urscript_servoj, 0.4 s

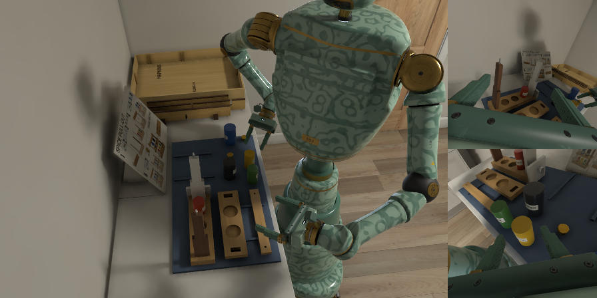R joints -39 50 -66 100 -67 -80 -28, 29 -275 112, 80 3 -60, 3 -100 0, 64. L joints 32 24 -42 76 -78 71 -110, 454 20 331, 0 -99 -11, -100 0 -1, 110. Torso joints 531. Base. Camera 1071 305 1250, -58 -41 -70, -55 84 -3
servoj([-0.6875, 0.8777, -1.1436, 1.7473, -1.1713, -1.3878, -0.4859]) # right
rq_move(107) # right
servoj([0.5564, 0.4218, -0.7321, 1.3215, -1.3584, 1.2384, -1.9195]) # left
rq_move(0) # left
set_torso([0.531])
set_base([0.000, 0.000, 0.0000])

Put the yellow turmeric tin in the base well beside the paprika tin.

servoj([-0.5843, 0.8060, -1.1424, 1.6118, -1.1810, -1.2955, -0.4734]) # right
